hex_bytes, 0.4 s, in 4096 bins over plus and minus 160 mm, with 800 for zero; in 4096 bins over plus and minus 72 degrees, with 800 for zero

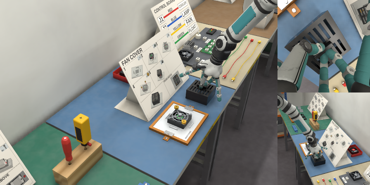R 299 847 1203, -27 95 13, 54 4 84, 6, tips 0 -10 145, 105 -34 136, 6 10 146, -6 10 145, -105 -34 136. Base. Camera 922, 0 59 80, 100 1 0

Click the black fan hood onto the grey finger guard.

88B503661800800800F698008237D87AA81C83A7F37DA7DA8177E57DA86781E836800800800
